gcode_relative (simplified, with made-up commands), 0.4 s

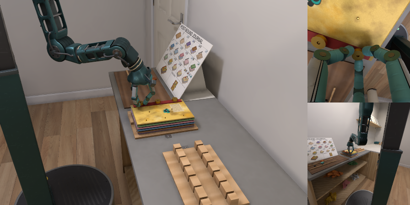R 351 -254 75, -1 0 -100, -92 39 1, 20, tips 0 -19 152, 14 8 152, -17 10 152. Base. Camera -73 -1148 630, 42 76 -49, 88 -48 0

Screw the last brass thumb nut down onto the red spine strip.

G91 G1 X0.5 Y0.3 Z-0.2 A0.1 B-0.2 C9.3 S27.3
M100 (thumb) 0.0 -5.3 0.7
M100 (index) 4.9 3.1 1.1
M100 (middle) -4.9 3.2 0.9
